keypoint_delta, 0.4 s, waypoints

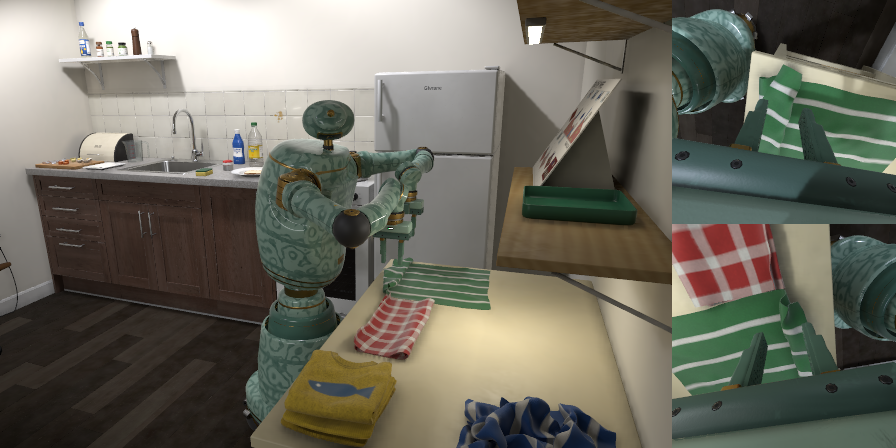R 161 514 1405, -1 100 0, -94 -1 35, 41. L 242 510 1680, -2 100 0, 93 1 -35, 36. Base. Camera 1392, -1 27 96, 100 2 0

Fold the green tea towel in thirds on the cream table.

R501482500499501500499501500 L499488499505498500505500500 B500500500
